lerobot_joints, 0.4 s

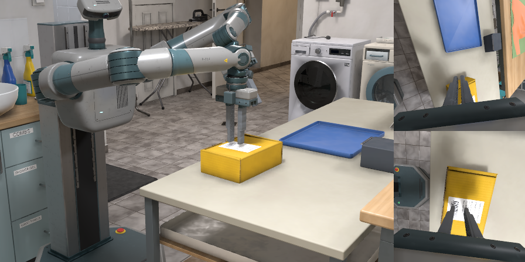R joints 105 10 -97 74 105 -90 -24, 671 8 96, 0 0 -100, 100 -6 0, 28. L joints 129 45 -115 123 -98 68 -15, 620 213 172, 55 -4 -83, 83 -5 55, 8. Torso joints 529. Base. Camera 1522 -1307 570, -58 76 -28, 79 61 0
{"right_j1.pos": 104.5, "right_j2.pos": 9.7, "right_j3.pos": -96.7, "right_j4.pos": 73.5, "right_j5.pos": 104.7, "right_j6.pos": -89.7, "right_j7.pos": -23.8, "right_grip.pos": 22, "left_j1.pos": 129.3, "left_j2.pos": 45.3, "left_j3.pos": -115.3, "left_j4.pos": 123.3, "left_j5.pos": -98.2, "left_j6.pos": 68.1, "left_j7.pos": -14.6, "left_grip.pos": 7, "t1.pos": 528.8, "forward.pos": 0.0, "left.pos": 0.0, "turn_left.pos": 0.0}

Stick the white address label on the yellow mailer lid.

{"right_j1.pos": 103.4, "right_j2.pos": 9.9, "right_j3.pos": -97.0, "right_j4.pos": 74.1, "right_j5.pos": 104.0, "right_j6.pos": -88.8, "right_j7.pos": -23.5, "right_grip.pos": 22, "left_j1.pos": 131.0, "left_j2.pos": 50.0, "left_j3.pos": -115.9, "left_j4.pos": 118.6, "left_j5.pos": -91.8, "left_j6.pos": 69.6, "left_j7.pos": -26.1, "left_grip.pos": 7, "t1.pos": 528.4, "forward.pos": 0.0, "left.pos": 0.0, "turn_left.pos": 0.0}
